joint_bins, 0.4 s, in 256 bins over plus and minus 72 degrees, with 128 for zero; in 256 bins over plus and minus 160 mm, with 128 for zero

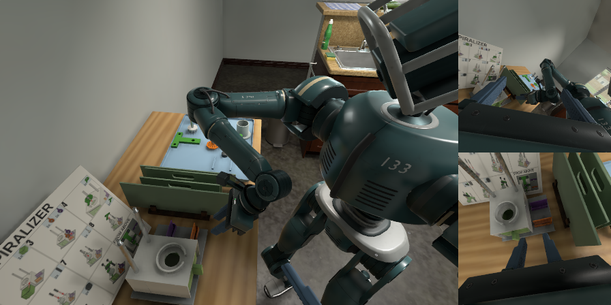R joints 93 26 -100 127 -119 106 132, 405 -117 167, 50 -32 -81, -55 -84 -1, 33. L joints 57 32 -14 88 -58 86 -18, 483 135 423, -7 -99 -10, -91 2 41, 110. Torso joints 453. Base. Camera 537 190 715, -35 -66 -66, -89 46 1

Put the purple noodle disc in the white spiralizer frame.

127 162 141 145 129 129 108 73 129 128 128 128 128 128 128 255 126 128 128 128
